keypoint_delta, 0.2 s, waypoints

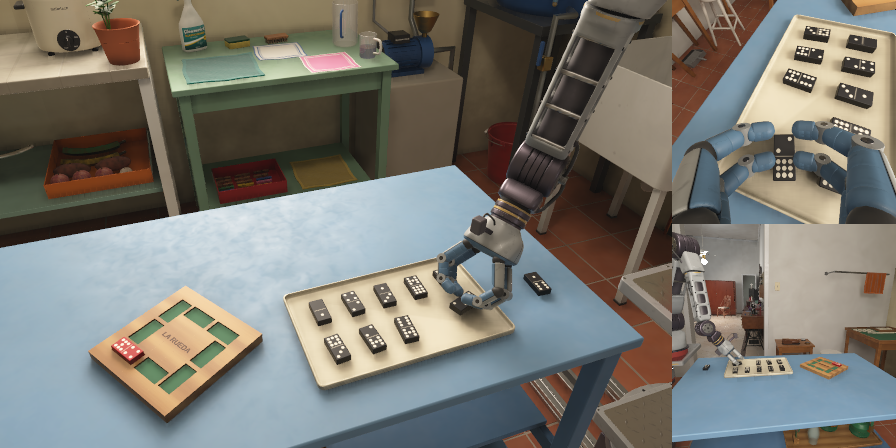R 203 611 646, -49 77 -42, -65 0 76, 16, tips 18 -16 130, 18 16 131, -18 17 131, -18 -18 132. Base. Camera 644, 0 57 82, 100 1 0

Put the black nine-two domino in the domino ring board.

R480479493503493487495494492t500500500i500500499m500495497r500505497 B500500500
